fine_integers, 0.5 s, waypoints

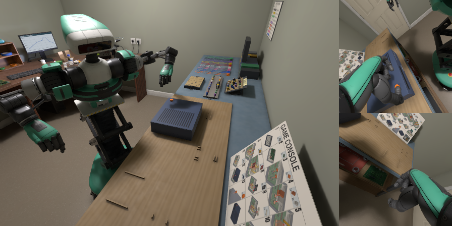R 406 -318 156, -1 1 -100, 91 42 -1, 21, tips 15 22 124, 15 72 125, 6 43 74, -10 40 66, -21 40 59. L 267 348 183, 2 -2 -100, -50 87 -3, 30, tips 16 -16 107, 16 -78 108, 6 -44 74, -10 -41 66, -21 -39 59. Base. Camera 1072 -279 644, -64 53 -55, 65 76 -1
40626,-31772,15582,-16841,-26389,-9,2110,1500,2154,12410,1524,7202,12488,605,4326,7419,-1029,4016,6578,-2131,3955,5939,26721,34800,18292,-8039,30256,-423,3008,1569,-1570,10696,1600,-7775,10788,640,-4382,7434,-996,-4054,6584,-2096,-3898,5920,0,0,0

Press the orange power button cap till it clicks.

done
